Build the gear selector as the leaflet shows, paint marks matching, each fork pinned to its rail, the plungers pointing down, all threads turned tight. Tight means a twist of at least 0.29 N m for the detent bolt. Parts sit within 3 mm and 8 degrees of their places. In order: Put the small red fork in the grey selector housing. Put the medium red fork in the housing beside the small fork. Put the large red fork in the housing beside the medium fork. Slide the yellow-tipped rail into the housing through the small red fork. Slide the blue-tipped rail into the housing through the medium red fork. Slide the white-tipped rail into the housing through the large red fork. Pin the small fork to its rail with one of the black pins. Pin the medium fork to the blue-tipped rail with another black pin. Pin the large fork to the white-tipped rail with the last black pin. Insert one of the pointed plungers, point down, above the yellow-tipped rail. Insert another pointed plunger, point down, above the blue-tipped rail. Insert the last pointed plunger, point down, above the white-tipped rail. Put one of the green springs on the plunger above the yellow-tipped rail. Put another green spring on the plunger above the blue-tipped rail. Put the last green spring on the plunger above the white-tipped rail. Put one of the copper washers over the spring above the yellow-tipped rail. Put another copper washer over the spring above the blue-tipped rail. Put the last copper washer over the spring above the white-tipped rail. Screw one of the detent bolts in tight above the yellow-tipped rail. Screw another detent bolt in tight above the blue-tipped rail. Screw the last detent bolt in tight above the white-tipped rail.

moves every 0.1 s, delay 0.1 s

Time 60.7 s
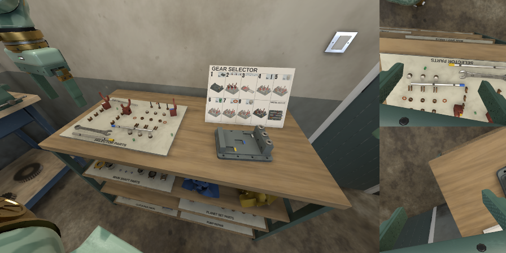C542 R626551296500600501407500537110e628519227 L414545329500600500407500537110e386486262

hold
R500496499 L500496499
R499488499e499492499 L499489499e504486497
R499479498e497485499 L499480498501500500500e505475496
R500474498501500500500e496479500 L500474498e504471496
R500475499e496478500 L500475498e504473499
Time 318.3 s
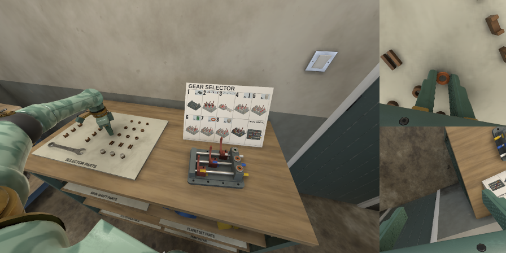C542 R627511301500600500407500537110e607491240 L390623377499600501448499586019e391551306

L511453496e491480494
L522458493
L537473490499501500500
L549489487
L555498486499501500500
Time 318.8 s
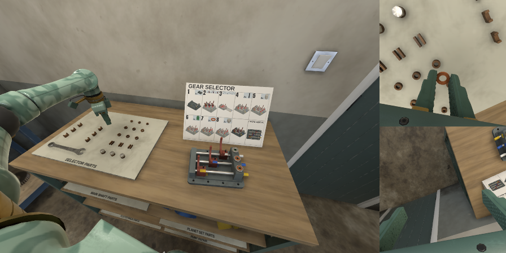C542 R627510301500600500407500537110e607491241 L402602374499600501449498586019e386542303

L556500486499501499500
L556500485499502499500
L557500485
L557500486
L556500486499501499500e517500515
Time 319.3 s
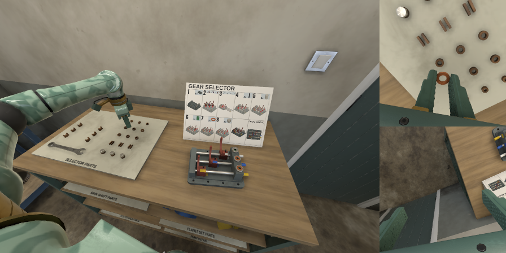C542 R627510301500600500407500537110e607490240 L431602366499600500451499587019e391543307

L555500485e520498517
L555500485500501500500
L555500486500502500500
L555500486
L555500486
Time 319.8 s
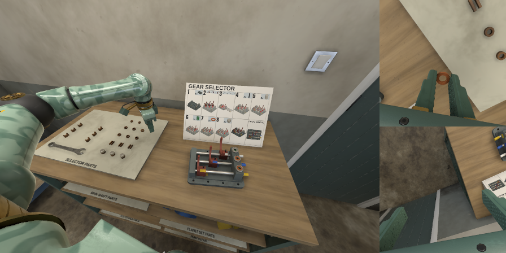C542 R627511301500600500407500537110e607491240 L458602359499600500452500588019e401543315

L555499486500501499500
L555499486
L554500486500501500500
L554500486500502500500
L555499486
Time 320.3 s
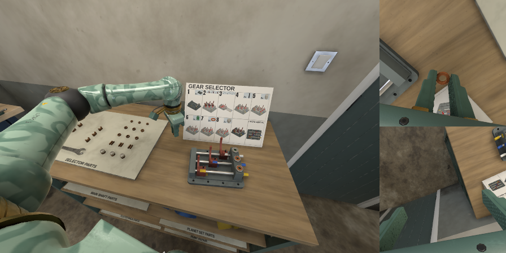C542 R627511301500600500407500537110e607491240 L490602351499600499454500589019e425543326

L555499485
L555499485501501499500
L555500486
L555500486500501499500
L555500486500501499500
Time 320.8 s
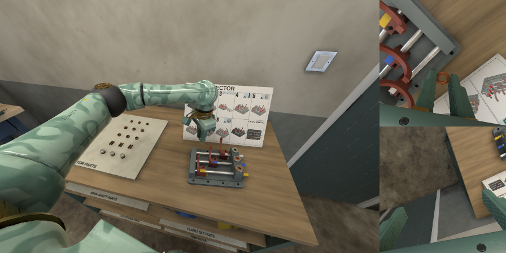C542 R627511301500600500407500537110e607491240 L517602344500600499456500590019e446543328

L554499486501502499500
L554499486
L552501487
L538510490
L522517495500501499500
